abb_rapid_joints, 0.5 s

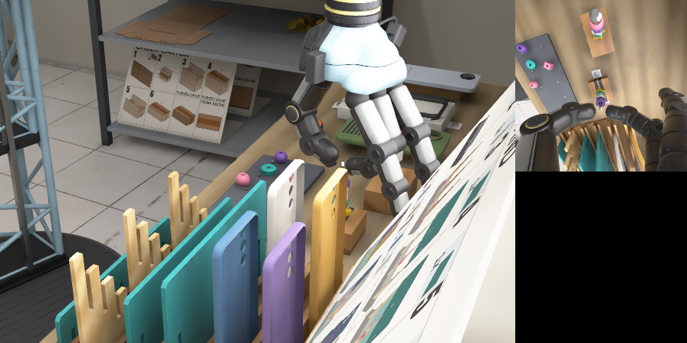R joints -15 48 -10 93 11 40 -2, 778 98 101, 0 -1 -100, 100 3 0, 15, tips 0 -21 158, 30 104 172, 0 17 160, -30 104 172. Torso joints 523. Camera 1310 -550 531, -64 61 -47, 69 72 0
MoveAbsJ [-15.0,48.3,-10.1,92.7,10.9,40.1,-2.1], vmax, fine, tool0;
g_MoveTo 14.6;
Set_thumb [0.0,-20.8,158.2];
Set_index [30.3,103.9,171.8];
Set_middle [0.0,17.1,159.9];
Set_ring [-30.3,104.1,171.9];
Set_torso [523.4];

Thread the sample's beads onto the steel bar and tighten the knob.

MoveAbsJ [-11.3,39.6,-3.5,105.2,3.8,35.6,-22.1], vmax, fine, tool0;
g_MoveTo 20.0;
Set_thumb [0.0,-22.7,158.1];
Set_index [30.3,123.6,157.8];
Set_middle [0.0,19.4,159.9];
Set_ring [-30.3,123.5,157.9];
